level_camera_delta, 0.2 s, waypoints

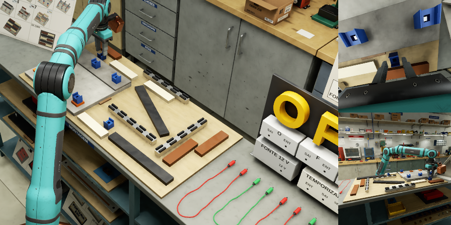R -244 1202 1773, 0 100 0, -69 0 72, 39. Camera 2119, 3 66 75, 100 -5 0

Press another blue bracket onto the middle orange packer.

R500522499500500500500
